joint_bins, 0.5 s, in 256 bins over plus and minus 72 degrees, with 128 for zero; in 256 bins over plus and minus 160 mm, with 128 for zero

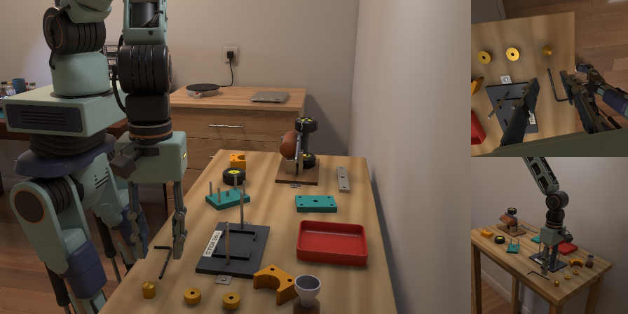R joints 24 47 -29 101 33 41 7, 382 -360 59, 0 0 -100, -98 -21 0, 45. Torso joints 441. Base. Camera 664 -919 430, -25 91 -34, 97 26 -1

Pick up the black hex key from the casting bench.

129 131 129 127 130 127 129 83 128 128 128 128
